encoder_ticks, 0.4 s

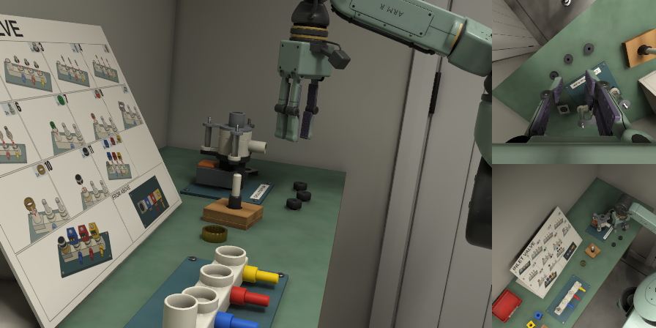R joints 105 109 -68 102 -66 106 -141, 514 -341 127, 0 0 -100, 58 82 0, 38. Torso joints 562. Base. Camera 410 593 261, 19 -96 -21, -97 -22 10
3243,3289,1271,3210,1297,3253,448,38,562,0,0,2048

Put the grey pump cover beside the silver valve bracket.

3085,3323,1280,3031,1279,3324,511,38,562,0,0,2048
